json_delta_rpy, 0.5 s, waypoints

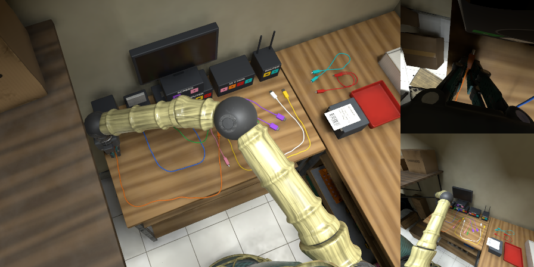R 773 283 19, -1 0 -100, -10 -100 0, 11. Camera 206 136 1320, 36 -13 -92, -36 -93 -1

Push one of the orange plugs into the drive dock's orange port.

{"arm": {"position": {"x": -3.6, "y": -9.3, "z": 30.0}, "grip": 0.00}}
